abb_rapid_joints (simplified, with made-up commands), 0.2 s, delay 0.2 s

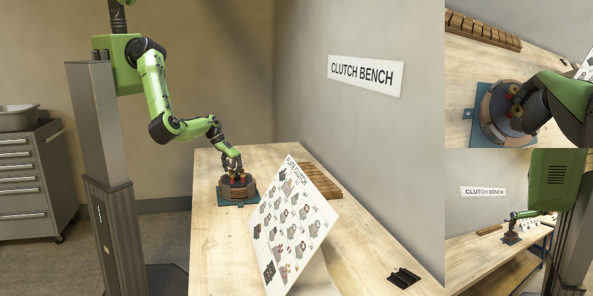R joints -31 38 120 -85 94, 272 -386 113, -1 8 -100, 29 -95 -8, 27, tips 15 26 124, 24 67 125, 6 68 125, -10 40 66. Torso joints 931. Base. Camera -658 -1279 646, 67 67 -32, 70 -71 -5
MoveAbsJ [-30.5,38.1,120.0,-85.1,94.3], v10, fine, tool0;
g_MoveTo 26.9;
Set_thumb [14.6,25.5,123.8];
Set_index [23.6,67.0,125.3];
Set_middle [6.0,68.0,125.1];
Set_ring [-9.9,40.2,65.8];
Set_torso [931.3];
Set_base [0.0,0.0,0.0];

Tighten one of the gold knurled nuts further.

MoveAbsJ [-30.6,38.1,119.9,-85.1,94.3], v10, fine, tool0;
g_MoveTo 5.5;
Set_thumb [14.6,26.2,124.1];
Set_index [23.7,65.8,125.5];
Set_middle [6.0,62.0,125.2];
Set_ring [-9.9,40.2,65.9];
Set_base [-0.2,0.0,0.0];
